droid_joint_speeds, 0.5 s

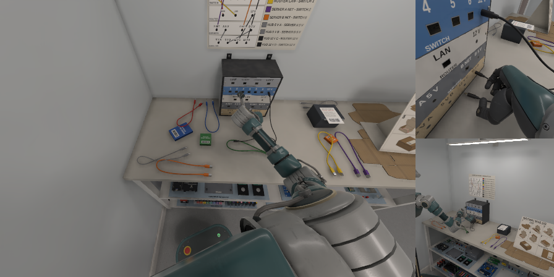R joints 12 38 -12 95 -6 -89 122, 541 -444 34, 50 -11 -86, -21 -98 0, 11, tips 17 29 106, 18 66 108, 6 44 74, -10 40 66, -21 39 60. Torso joints 721. Base. Camera 120 -32 632, 53 -21 -82, -37 -93 0

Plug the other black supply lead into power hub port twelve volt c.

[0.19, -0.07, -0.12, -0.36, -0.02, 0.17, -0.02, 0.89, 0.000, 0.000, 0.000, 0.000, 0.000, 0.000, 0.000, 0.000, 0.000, 0.000, 0.000, 0.000, 0.000, 0.000, 0.000, 0.002, 0.000, 0.000, 0.000]
